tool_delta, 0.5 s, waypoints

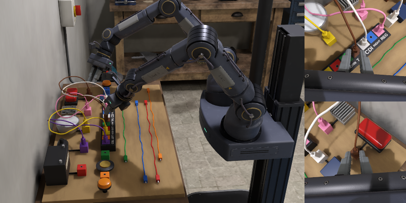R -274 809 1658, -40 79 -47, -78 -1 63, 18. L -169 811 1397, -48 79 39, 65 1 76, 18. Camera 913, 0 48 88, 100 0 0

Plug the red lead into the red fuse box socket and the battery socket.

R519464451498462478503 L490481427502462522503
